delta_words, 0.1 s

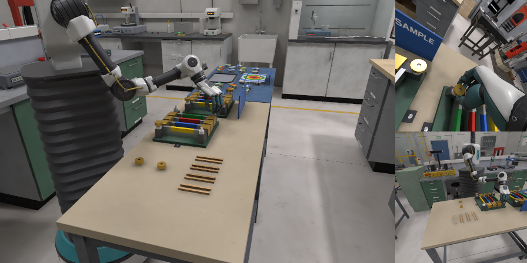R 64 449 1183, 0 100 0, 88 0 -48, 22, tips 10 30 123, 22 68 126, 3 65 125, -12 62 121, -27 64 109. Base. Camera 1381, -1 43 90, 100 1 0

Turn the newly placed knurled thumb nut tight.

R right 1 away 1 cw 1 open 5t500497500i500503500m500504500r500504500l500503500 B500500500
